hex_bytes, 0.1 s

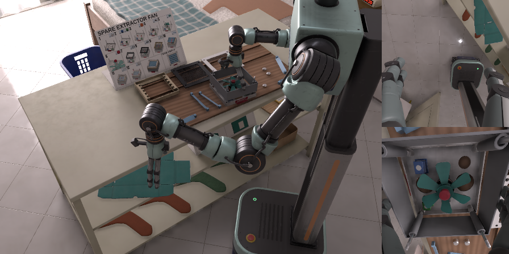R 181 1123 1421, 0 100 0, -43 0 90, 126, tips 0 -93 133, 12 89 137, -12 89 137. L -129 1021 809, 0 100 0, 20 0 98, 126, tips 0 75 145, 12 -74 147, -12 -74 147. Base. Camera 1214, -1 71 70, 100 2 0

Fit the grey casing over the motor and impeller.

7FD8038278097F9801000800800800800800800800800800800800800800800800000800800800800800800800800800800800800
